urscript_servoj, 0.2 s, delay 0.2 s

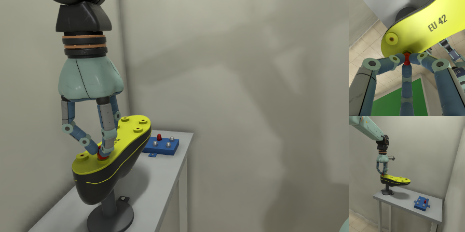R joints 1 15 82 0 71 166, 503 -9 189, 0 0 -100, -98 -22 0, 8, tips 0 -12 146, 11 7 147, -10 6 146. Torso joints 152. Base. Camera 349 329 368, 8 -94 -34, -100 -7 -3
servoj([0.0182, 0.2650, 1.4344, 0.0012, 1.2440, 2.9002])
rq_move(240)
set_thumb([0.000, -0.012, 0.146])
set_index([0.011, 0.007, 0.147])
set_middle([-0.010, 0.006, 0.146])
set_torso([0.152])
set_base([0.000, 0.000, 0.0000])

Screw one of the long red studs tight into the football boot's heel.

servoj([0.0180, 0.2631, 1.4371, 0.0010, 1.2400, 2.1340])
rq_move(227)
set_thumb([0.000, -0.015, 0.146])
set_index([0.014, 0.008, 0.147])
set_middle([-0.013, 0.008, 0.146])
